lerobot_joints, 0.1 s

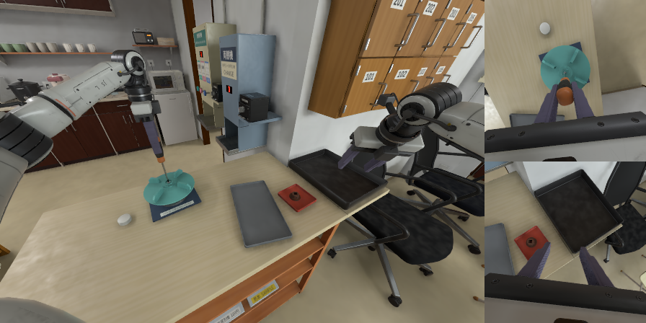R joints 92 25 -76 71 -111 80 36, 682 -139 230, 49 8 -87, 16 -99 0, 66. L joints 101 59 -79 60 -95 110 137, 506 508 250, 0 0 -100, 70 72 0, 28. Torso joints 363. Base. Camera 152 34 531, 77 32 -56, 38 -92 0
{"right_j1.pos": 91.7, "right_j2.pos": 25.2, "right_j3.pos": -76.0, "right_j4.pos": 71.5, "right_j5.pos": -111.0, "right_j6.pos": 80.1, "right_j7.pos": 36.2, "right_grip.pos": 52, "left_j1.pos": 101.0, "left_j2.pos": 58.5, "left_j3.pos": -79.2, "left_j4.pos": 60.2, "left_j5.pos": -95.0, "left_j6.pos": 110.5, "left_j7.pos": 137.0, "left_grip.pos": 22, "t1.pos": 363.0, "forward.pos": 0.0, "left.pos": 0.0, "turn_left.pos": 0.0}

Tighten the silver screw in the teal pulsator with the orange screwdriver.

{"right_j1.pos": 91.6, "right_j2.pos": 25.0, "right_j3.pos": -76.0, "right_j4.pos": 71.1, "right_j5.pos": -111.0, "right_j6.pos": 80.1, "right_j7.pos": 36.0, "right_grip.pos": 52, "left_j1.pos": 100.3, "left_j2.pos": 58.7, "left_j3.pos": -79.2, "left_j4.pos": 60.4, "left_j5.pos": -94.9, "left_j6.pos": 109.9, "left_j7.pos": 120.8, "left_grip.pos": 14, "t1.pos": 362.9, "forward.pos": 0.0, "left.pos": 0.0, "turn_left.pos": 0.0}
